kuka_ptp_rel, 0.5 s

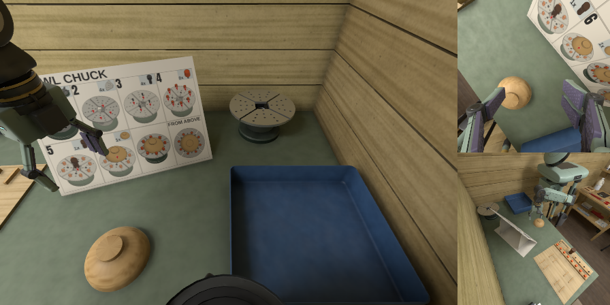R joints -104 110 62 108 61 108 -78, 509 279 1035, 0 -1 -100, 90 -44 1, 89. Torso joints 598. Base. Head -2 45. Camera 237 -3 1331, 71 -2 -71, -3 -100 0

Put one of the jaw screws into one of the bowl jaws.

PTP_REL {A1 -1.04, A2 -1.02, A3 0.28, A4 0.16, A5 0.99, A6 0.26, A7 1.95}
GRIP(88.7)
